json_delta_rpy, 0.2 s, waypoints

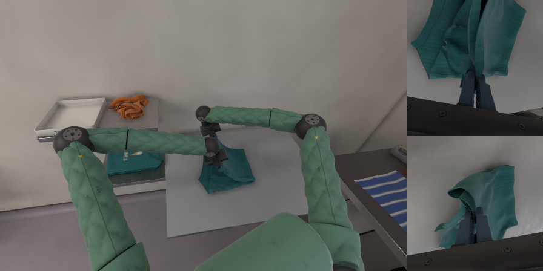R 847 -45 185, 1 -35 -94, 1 -94 35, 6. L 655 -44 182, 23 -35 -91, 1 -93 36, 6. Base. Camera 33 123 966, 73 -9 -67, -10 -99 2

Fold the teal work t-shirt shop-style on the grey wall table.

{"right": {"position": {"x": 1.1, "y": -24.9, "z": 26.7}, "rotation": {"roll": 2.9, "pitch": 0.0, "yaw": -0.3}, "grip": 0.07}, "left": {"position": {"x": 1.5, "y": -24.0, "z": 27.0}, "rotation": {"roll": 3.0, "pitch": -0.8, "yaw": 0.4}, "grip": 0.06}, "base": {"forward": 0.0, "left": -0.1, "turn_left": 0.0}}
